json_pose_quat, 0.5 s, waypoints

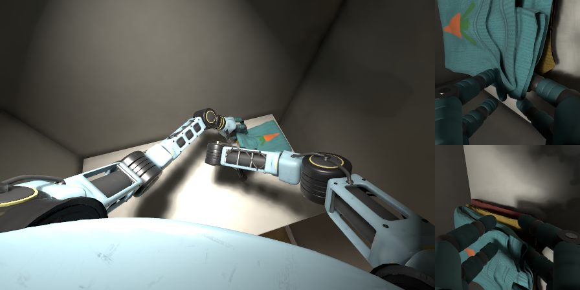R 436 -78 65, 33 -66 -68, -30 61 -73, 22, tips 19 -19 131, 19 19 131, -19 19 131, -19 -20 131. L 578 -7 66, 33 -65 -68, -31 61 -73, 22, tips 19 20 131, 19 -19 132, -19 -19 131, -19 19 131. Base. Camera 120 13 718, 49 10 -87, 19 -98 0
{"right": {"position": [0.436, -0.078, 0.065], "rotation": [0.092, -0.210, 0.892, -0.389], "gripper": 0.022, "thumb": [0.019, -0.019, 0.131], "index": [0.019, 0.019, 0.131], "middle": [-0.019, 0.019, 0.131], "ring": [-0.019, -0.020, 0.131]}, "left": {"position": [0.578, -0.007, 0.066], "rotation": [0.092, -0.211, 0.892, -0.388], "gripper": 0.022, "thumb": [0.019, 0.020, 0.131], "index": [0.019, -0.019, 0.132], "middle": [-0.019, -0.019, 0.131], "ring": [-0.019, 0.019, 0.131]}, "base": [0.000, 0.000, 0.000]}

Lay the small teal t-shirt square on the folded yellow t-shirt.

{"right": {"position": [0.427, -0.060, 0.066], "rotation": [0.091, -0.211, 0.895, -0.381], "ring": [-0.019, -0.019, 0.131]}, "left": {"position": [0.568, 0.012, 0.066], "rotation": [0.091, -0.212, 0.894, -0.384], "gripper": 0.023, "thumb": [0.019, 0.020, 0.132], "index": [0.019, -0.019, 0.131]}}
